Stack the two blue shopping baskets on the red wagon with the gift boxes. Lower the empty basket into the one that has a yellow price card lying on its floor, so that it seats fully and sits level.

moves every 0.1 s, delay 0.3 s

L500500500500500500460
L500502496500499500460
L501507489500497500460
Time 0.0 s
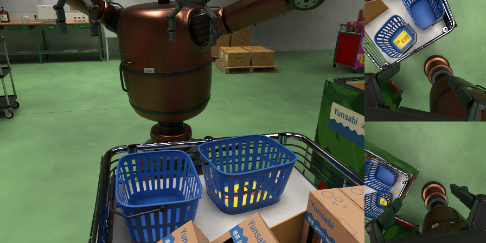C521 R421521490500600500419500559138e370474558 L508529493500600500419500559138e591489490

L502514477501494501460
L502522464501490502460
L503528453501487503460
L503533446501485503460
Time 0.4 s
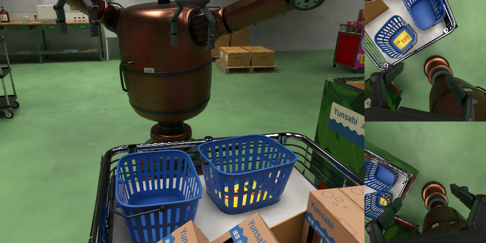C521 R421521490500600500419500559138e370474557 L508530491500600500418500557119e591489490

L504535442501483504460
L504536441501483504460
L504536440500482504461
R500499501 L504536440500483504500
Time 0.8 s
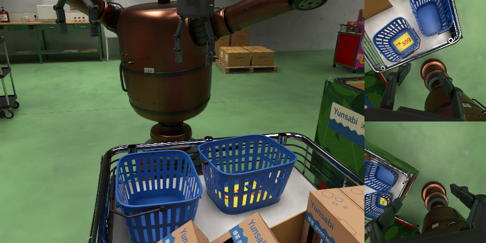C521 R421521490500600500419500559138e370475557 L509539477497600502411496545083e594489493

L503537440500482504500
L503538440500482504500
L503540441499482504500
L502542443499483504500
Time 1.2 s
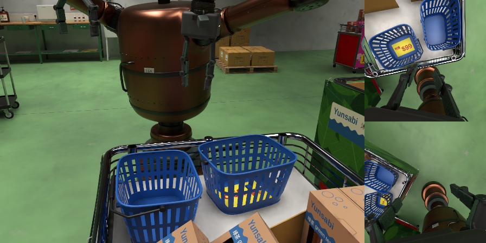C521 R421521490500600500419500559138e370474557 L510551457492600503404492527047e594491492

L500546447499483504500
L498549450499482504500
L497552458498483504500
L495553466498484504500
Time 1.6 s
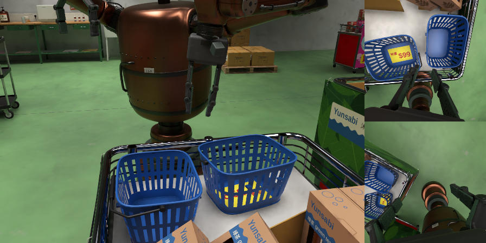C521 R421521490500600500419500559138e370474558 L511564438487599502401487508040e591494487

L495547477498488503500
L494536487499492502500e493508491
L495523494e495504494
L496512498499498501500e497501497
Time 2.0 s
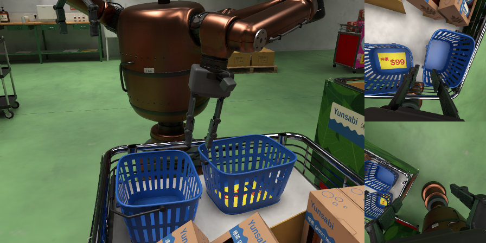C521 R421521490500600500419500559138e370474558 L510581425483599499402483489040e587501481

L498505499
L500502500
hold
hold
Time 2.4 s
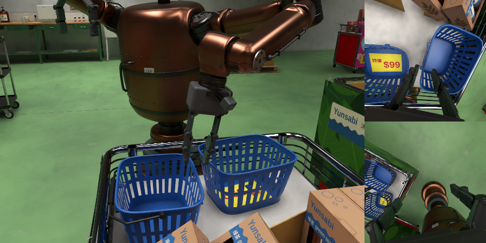C521 R421521490500600500419500559138e370474558 L509589422482598498403482484040e585503478

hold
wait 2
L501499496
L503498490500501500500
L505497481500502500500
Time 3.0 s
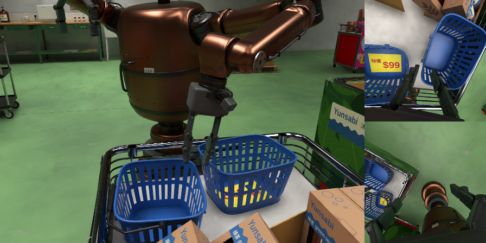C521 R421521490500600500419500559138e370474557 L509589422482598497403482484040e585503478

L507497474500503500500
L507499469500504500500
L507503467500504500500
L504511473
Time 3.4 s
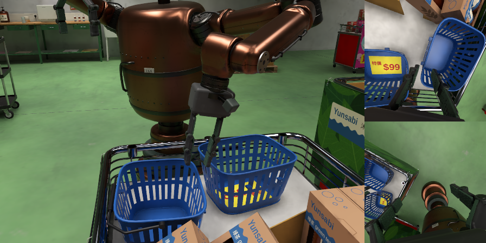C521 R421521490500600500419500559138e370474557 L510589418482598497403482486040e585504477

L500520482499502500500
L497526491
L496527496
L496523499
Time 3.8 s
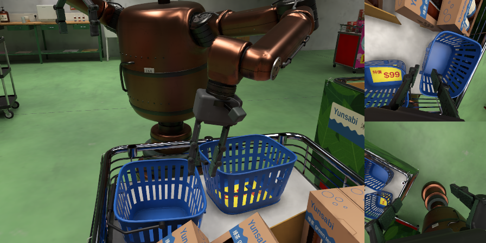C521 R421521490500600500419500559138e370474558 L511590408481598499402481489040e581507473

L497518500
L498511501
hold
hold
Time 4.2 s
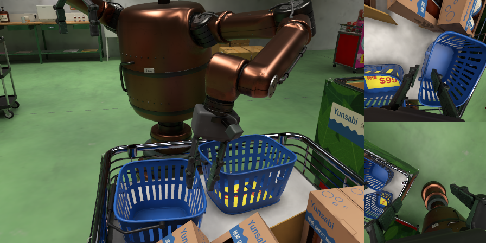C521 R421521490500600500419500559138e370474558 L510599407482598498402481490040e579511471

hold
hold
L500500500500500499460
L500501500
hold
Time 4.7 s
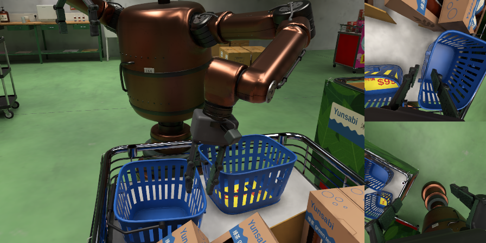C521 R421521490500600500419500559138e370474557 L510601407482598498402481490040e578512471

L500501500
hold
L500498500
L500490501
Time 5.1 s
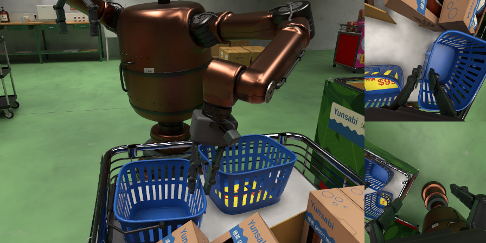C521 R421521490500600500419500559138e370474557 L510601407482598498402482490020e578513470

L500480501
L500463500
L499449500500500501500
L499436500
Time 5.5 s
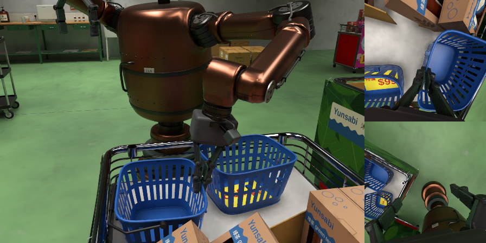C521 R421521490500600500419500559138e370474557 L510600407483598498402483490003e578513470

L499431502500498502500
R500500501 L500430508500492502500
L501432516500485502500
L505439526500478501500
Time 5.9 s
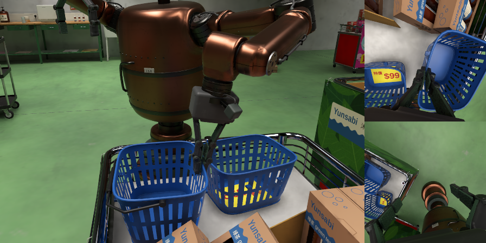C521 R421521490500600500419500559138e370474557 L510584407484599498402483490003e579508472

L509447534500473501500
L514458542500469501500
L519467546500468502500
L521477549500468502500
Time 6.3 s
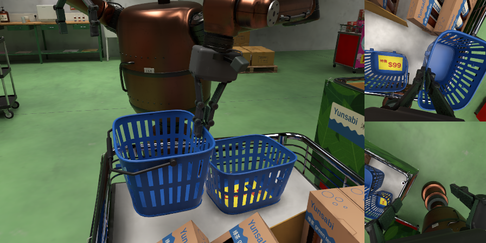C521 R421521490500600500419500559138e370474557 L511563412484599495405483473003e582501476

L523486550500468502500
L522494550501468501500
L521499548501468501500e523485543
L519501546500468501500e520488541
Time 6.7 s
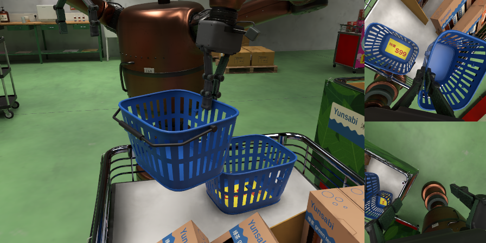C521 R421521490500600500419500559138e370474557 L517553426486598488421482441003e591493488

L519503544500468501500
L518503542500468501500
L517504540500467501500
L515503538500467501500
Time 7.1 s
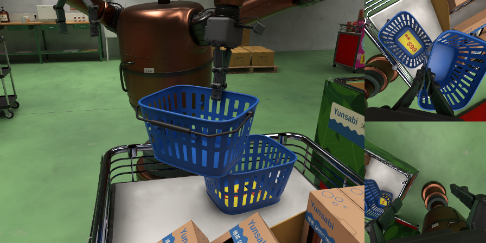C521 R421521490500600500419500559138e370475557 L524553442491598484447482417003e599488502

L514503535499468501500
L514503532499468500500
L514503530499468500500e505493523
L514503526500470500500e504494520
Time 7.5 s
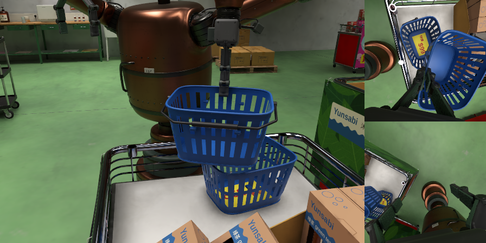C521 R421521490500600500419500559138e370475557 L529555455497598483482482403003e603484513

L514503522499472500500e504495519
L513502518499478500500
L511501514499484500500
L507500509499491500500
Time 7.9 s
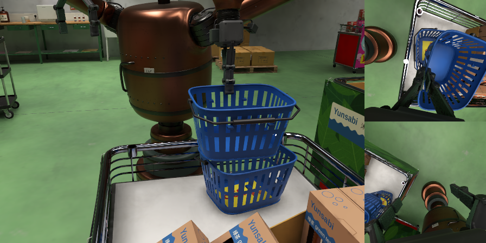C521 R421521490500600500419500559138e370474557 L534556464503598483517482403003e605481520

L504500505
L502499502
hold
L500498501498500499500
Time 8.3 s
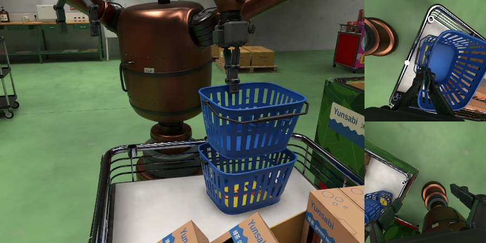C521 R421521490500600500419500559138e370475557 L537557468506598484534483408003e606480526

hold
hold
hold
L500505500
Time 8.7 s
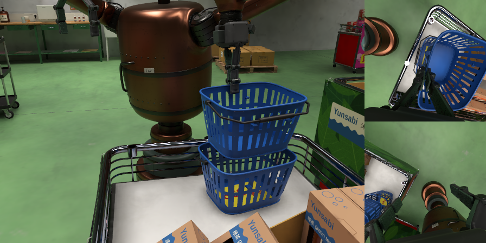C521 R421521490500600500419500559138e370475557 L538557468506598483534482408003e606480526

L500512500
L500523501
L500531501498500499500
L500539501
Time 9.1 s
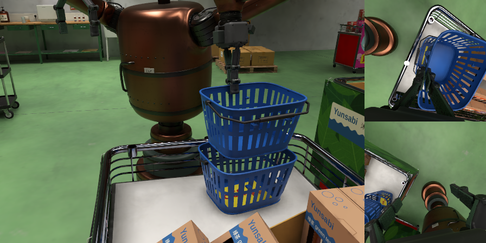C521 R421521490500600500419500559138e370474558 L538558468507598483534482408003e606480526

L500543501
L500545501
L500543501
L500536501
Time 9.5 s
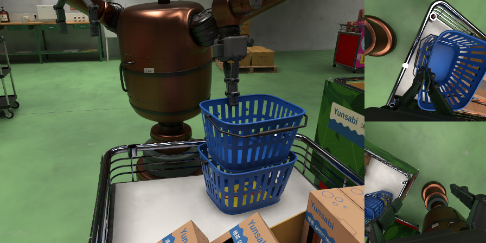C521 R421521490500600500419500559138e370475558 L538569468507598482534481408003e605479524

L500529501
L500520501
L500514501
L500510501
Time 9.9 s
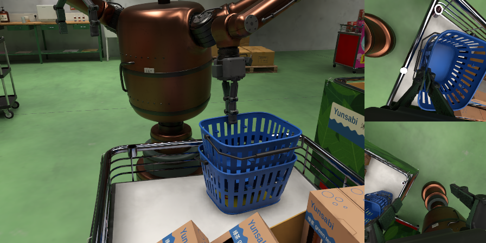C521 R421521490500600500419500559138e370474558 L538583468507598482534481408003e603480517

L500508501
L500505501
hold
hold
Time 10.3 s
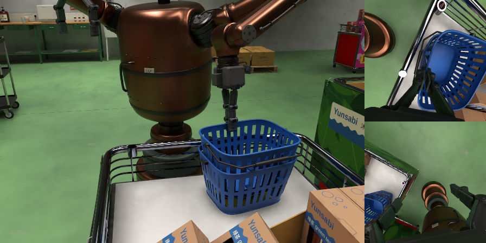C521 R421521490500600500419500559138e370474558 L538588468507598482534481408003e602481513

hold
L500500500500500500534
Le502504500
hold
L500498501
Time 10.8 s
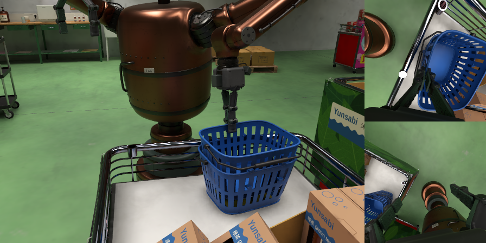C521 R421521490500600500419500559138e370475558 L538589468507598482534481408003e602482513

L500492502
L499483503
L498471505
L497460508500500500540
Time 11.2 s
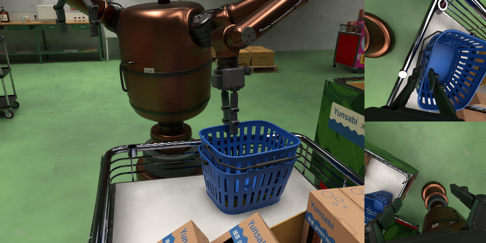C521 R421521490500600500419500559138e370475557 L538589468507598482534481408027e602483513

L496450510
L495444512
L495445513e506498524
L495450513e506501519
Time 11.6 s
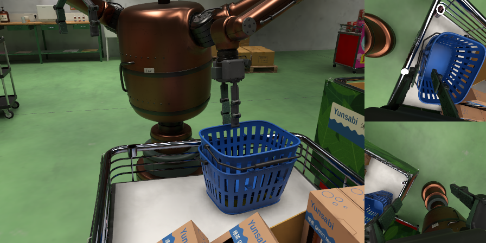C521 R421521490500600500419500559138e370475557 L537581470507598482534481408040e603481517

L496460510
L497471508
L498483504
hold
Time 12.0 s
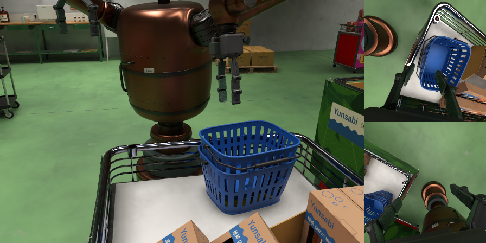C521 R421521490500600500419500559138e370474557 L536564474507598482534480408071e605479526

L500497501
hold
hold
hold
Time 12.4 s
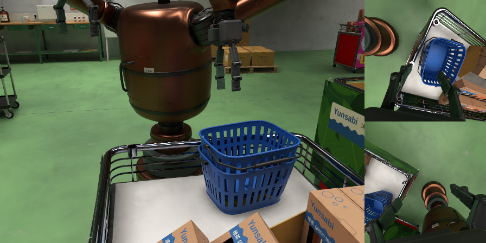C521 R421521490500600500419500559138e370474557 L535556475507598482534481408080e606479528

hold
hold
hold
hold
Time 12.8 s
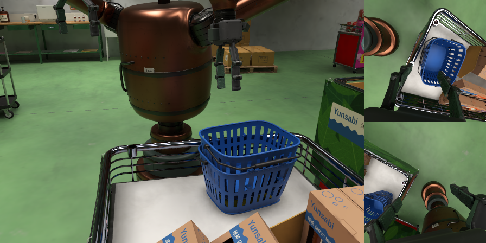C521 R421521490500600500419500559138e370474558 L535556476507598482534481408080e606479528

hold
hold
hold
hold
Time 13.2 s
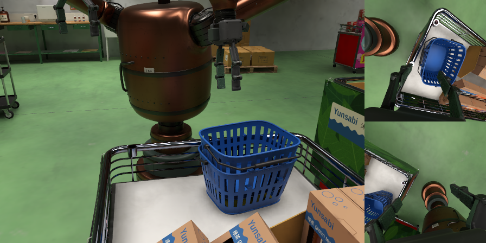C521 R421521490500600500419500559138e370474558 L535556476507598482534481408080e606479528

done
